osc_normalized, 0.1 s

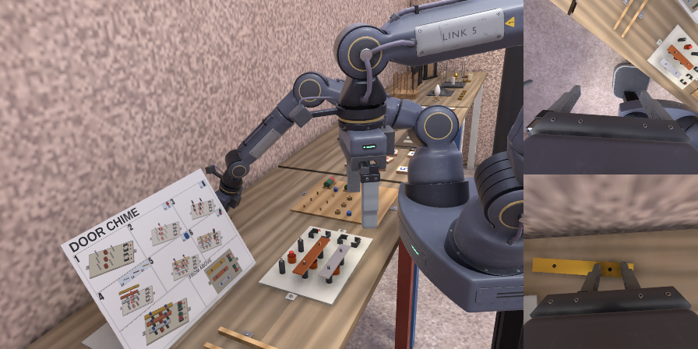R 688 -334 12, 38 -20 -90, -47 -88 0, 37. L 350 303 358, 0 0 -100, 0 -100 0, 110. Base. Camera 464 883 651, 5 -92 -38, -100 -2 -9

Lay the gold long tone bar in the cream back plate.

[-0.072, -0.018, 0.000, 0.000, 0.000, 0.000, 0.32, 0.000, 0.000, 0.000, 0.000, 0.000, 0.000, -1.00, 0.000, 0.000, 0.000]
